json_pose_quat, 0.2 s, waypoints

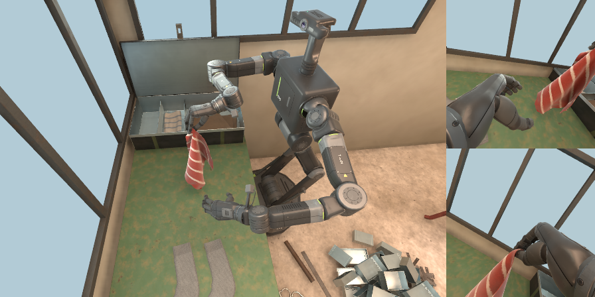R 535 113 1227, 56 18 -81, 83 -4 56, 0, tips 15 41 124, 22 50 126, 6 48 126, -13 47 122, -28 49 109. L 479 357 1079, 1 -79 -61, -100 4 -6, 73, tips 15 -3 124, 21 -91 126, 4 -91 125, -12 -91 122, -28 -92 108. Base. Camera 569 808 1933, -15 -62 -77, -97 24 0
{"right": {"position": [0.535, 0.113, 1.227], "rotation": [0.142, 0.666, 0.680, 0.273], "gripper": 0.000, "thumb": [0.015, 0.041, 0.124], "index": [0.022, 0.050, 0.126], "middle": [0.006, 0.048, 0.126], "ring": [-0.013, 0.047, 0.122], "little": [-0.028, 0.049, 0.109]}, "left": {"position": [0.479, 0.357, 1.079], "rotation": [0.298, 0.612, -0.656, 0.327], "gripper": 0.073, "thumb": [0.015, -0.003, 0.124], "index": [0.021, -0.091, 0.126], "middle": [0.004, -0.091, 0.125], "ring": [-0.012, -0.091, 0.122], "little": [-0.028, -0.092, 0.108]}, "base": [0.000, 0.000, 0.000]}

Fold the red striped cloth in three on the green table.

{"right": {"position": [0.534, 0.113, 1.227], "thumb": [0.021, 0.080, 0.102], "index": [0.019, 0.028, 0.115], "middle": [0.005, 0.036, 0.119], "ring": [-0.013, 0.048, 0.122]}, "left": {"position": [0.478, 0.345, 1.075], "rotation": [0.304, 0.611, -0.653, 0.330], "gripper": 0.060, "thumb": [0.015, -0.012, 0.124], "index": [0.021, -0.084, 0.126], "middle": [0.004, -0.083, 0.125], "ring": [-0.012, -0.083, 0.122], "little": [-0.028, -0.082, 0.109]}}
